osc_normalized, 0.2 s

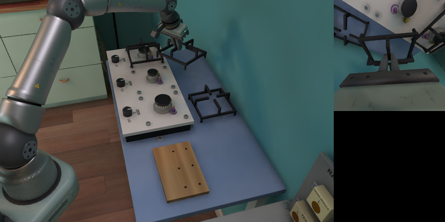R 751 -115 212, 32 -7 -94, 18 98 -1, 8. Base. Camera -192 -582 854, 63 35 -69, 48 -88 0

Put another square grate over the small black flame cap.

[-0.161, 0.095, 0.049, 0.033, 0.005, 0.390, 1.00, 0.000, 0.000, 0.000]
